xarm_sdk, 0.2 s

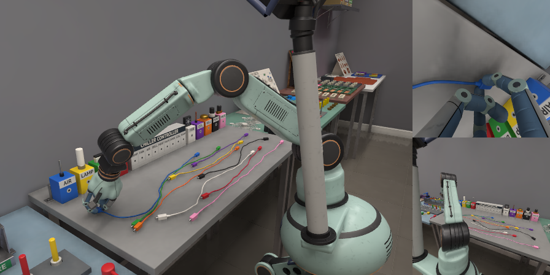R 461 462 833, 42 0 -91, 91 -1 42, 19, tips 0 29 102, 12 3 144, -11 2 143. Base. Camera -253 933 1354, 53 -77 -34, -82 -57 1
arm.set_servo_cartesian([460.8, 462.3, 833.0, 155.1, -0.3, 89.5])
arm.set_gripper_position(113)
arm.move_thumb(0.0, 28.5, 102.2)
arm.move_index(12.5, 3.1, 144.1)
arm.move_middle(-10.7, 2.2, 143.4)
base.move(0.0, 0.0, 0.0)

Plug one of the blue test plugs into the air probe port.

arm.set_servo_cartesian([466.5, 464.2, 853.0, 154.7, -0.2, 89.5])
arm.set_gripper_position(97)
arm.move_thumb(0.0, 28.4, 101.4)
arm.move_index(-8.9, 0.6, 132.0)
arm.move_middle(10.3, 1.9, 131.6)
base.move(0.1, 0.0, 0.0)
